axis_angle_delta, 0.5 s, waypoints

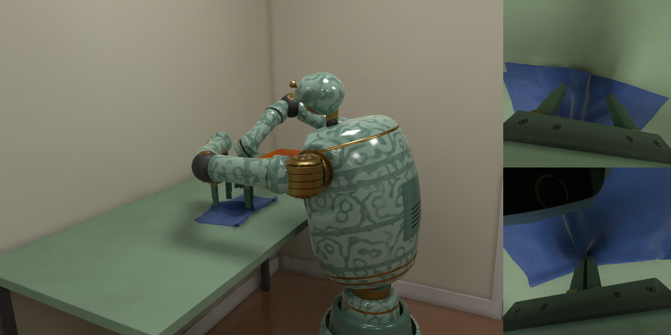R 443 4 33, 0 -1 -100, 1 -100 1, 3. L 563 1 35, 0 1 -100, 2 -100 -1, 74. Base. Camera -395 1278 548, 53 -82 -24, -85 -53 -5

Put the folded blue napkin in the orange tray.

right position: 0.0 0.0 0.0; gripper: 0.6
left position: -0.1 -0.1 -2.3
base: 0.0 0.0 0.0
